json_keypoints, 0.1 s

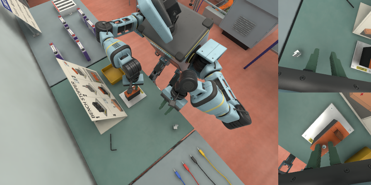R 456 54 98, 1 0 -100, 78 -62 0, 19. L 450 283 172, 46 -1 -89, -2 -100 1, 28. Base. Camera 671 345 810, -28 -31 -91, -73 68 -1
{"right": {"points": [455.0, 54.1, 218.3, 440.6, 66.5, 98.3, 471.0, 42.3, 98.4]}, "left": {"points": [395.0, 284.5, 278.5, 449.5, 258.5, 172.0, 450.5, 306.9, 171.8]}, "base": [0.0, 0.0, 0.000]}

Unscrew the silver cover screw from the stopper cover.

{"right": {"points": [456.2, 55.0, 218.3, 448.6, 73.3, 98.4, 463.4, 37.4, 98.3]}, "left": {"points": [394.8, 284.8, 278.4, 449.3, 258.7, 171.9, 450.3, 307.1, 171.7]}, "base": [0.0, 0.2, 0.000]}
